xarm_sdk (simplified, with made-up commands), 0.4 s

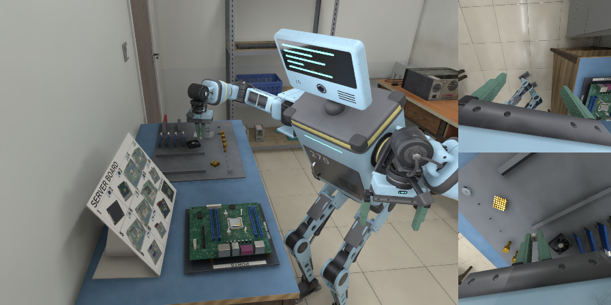R 389 -515 115, 0 0 -100, 71 -70 0, 12. L 380 379 225, -1 0 -100, 71 -71 -1, 110. Base. Camera 1043 647 751, -50 -72 -48, -82 58 -1
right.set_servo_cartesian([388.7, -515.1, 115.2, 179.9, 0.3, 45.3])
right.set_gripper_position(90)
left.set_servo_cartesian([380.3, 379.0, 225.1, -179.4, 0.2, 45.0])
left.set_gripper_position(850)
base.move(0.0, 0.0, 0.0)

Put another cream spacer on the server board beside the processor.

right.set_servo_cartesian([419.3, -418.1, 118.2, 180.1, 0.1, 45.3])
right.set_gripper_position(2)
left.set_servo_cartesian([380.4, 379.1, 225.0, -179.4, 0.2, 45.0])
base.move(0.0, 0.1, 0.0)
